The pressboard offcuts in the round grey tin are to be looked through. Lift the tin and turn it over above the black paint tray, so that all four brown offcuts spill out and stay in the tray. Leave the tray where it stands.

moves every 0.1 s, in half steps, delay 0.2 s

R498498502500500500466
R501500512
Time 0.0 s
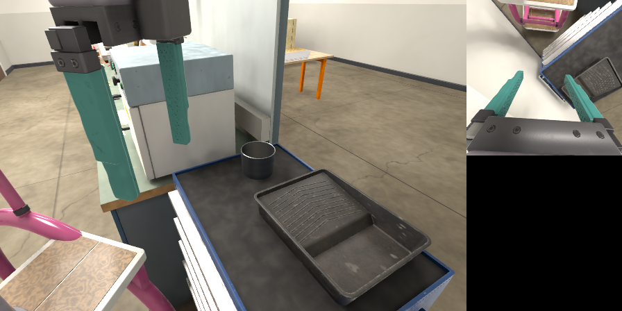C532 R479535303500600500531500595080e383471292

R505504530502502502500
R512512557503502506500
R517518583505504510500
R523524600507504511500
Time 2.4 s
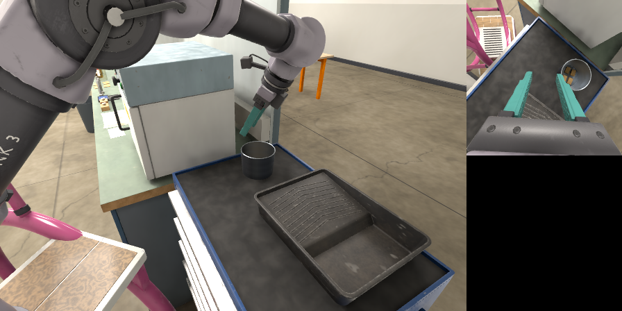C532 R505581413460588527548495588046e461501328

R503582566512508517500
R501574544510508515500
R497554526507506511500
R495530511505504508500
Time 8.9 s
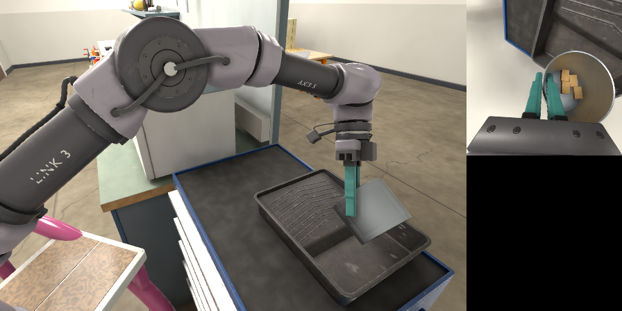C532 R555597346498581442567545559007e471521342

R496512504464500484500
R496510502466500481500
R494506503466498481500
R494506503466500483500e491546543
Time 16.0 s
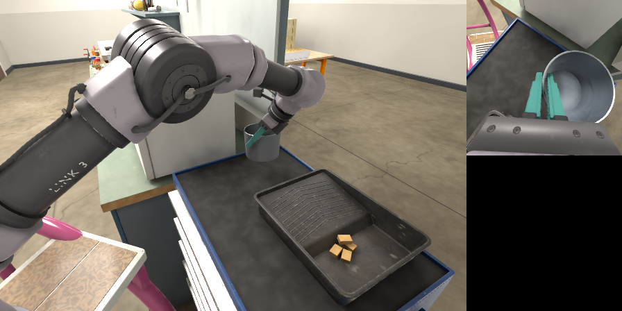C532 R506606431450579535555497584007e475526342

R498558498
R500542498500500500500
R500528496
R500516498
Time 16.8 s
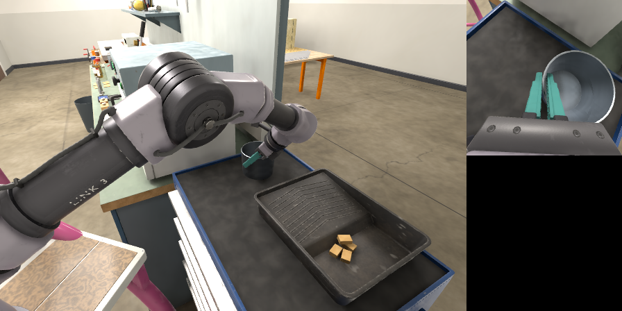C532 R505623433449577539555494584007e479533343

R498498498500500502538
hold
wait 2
R496498500
hold
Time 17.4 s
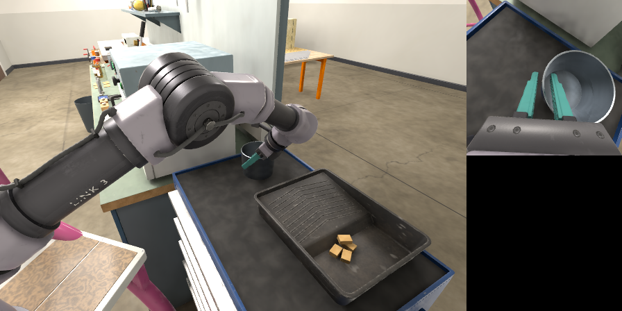C532 R505624433449577539554494584038e479534343

R496490500
R498476498
R496454498e495478488
R492428499
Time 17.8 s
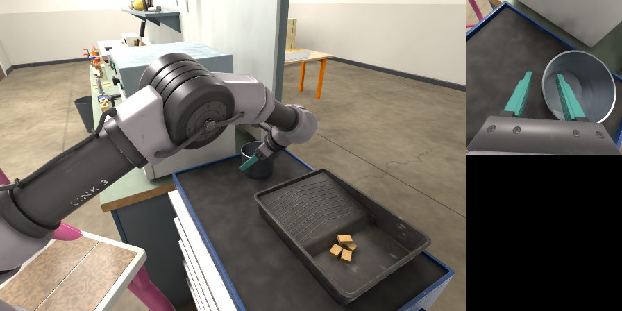C532 R505623433448576539555495584045e479533343

R480410498
R466404500
R447412498
R427424498
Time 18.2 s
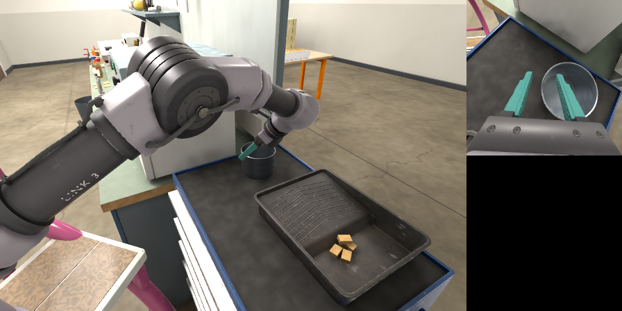C532 R503610433449576539555494584045e476526340

R413444497
R409462498
R421478496
R441488496
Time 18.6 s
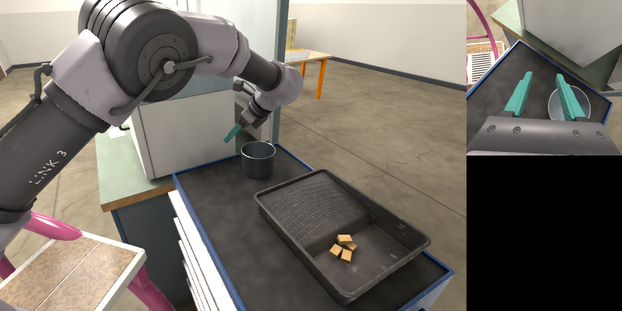C532 R490595433449576539555494584045e467511336

R468494497
hold
R496498500
hold
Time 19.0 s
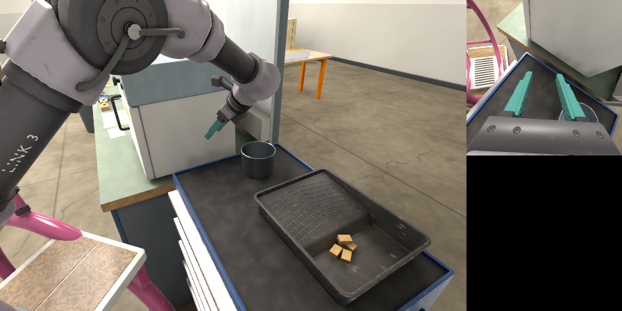C532 R478592432448576539555495584045e461504334

R498498498
hold
hold
hold
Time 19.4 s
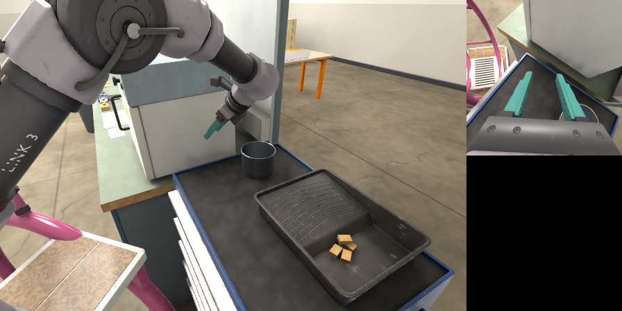C532 R477592432448576539555495584045e461504334

hold
hold
hold
hold
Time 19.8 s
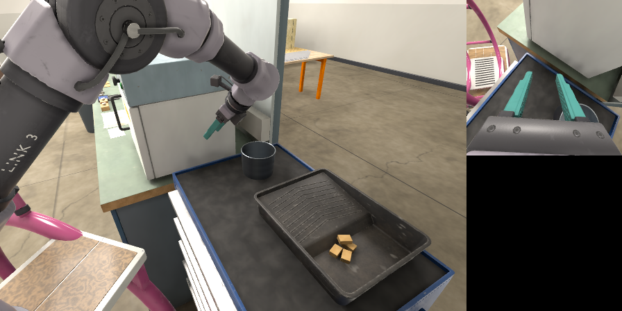C532 R477592432448576539555495584045e461504334

hold
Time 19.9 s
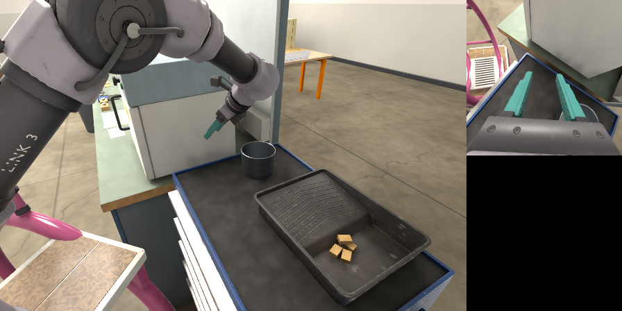C532 R477592432448576539555495584045e461504334

hold
hold
hold
hold
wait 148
done
